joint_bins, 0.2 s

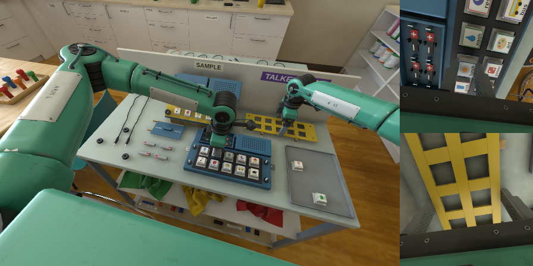R joints 84 29 -97 70 -91 79 -48, 718 -202 22, 0 0 -100, -100 0 0, 107. L joints 93 25 -104 113 88 -77 -2, 483 45 61, 0 0 -100, -100 -1 0, 27. Torso joints 579. Base. Camera 131 19 566, 63 17 -76, 26 -97 0

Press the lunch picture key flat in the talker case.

128 128 128 128 128 128 128 235 128 128 128 128 128 128 128 48 128 128 128 128
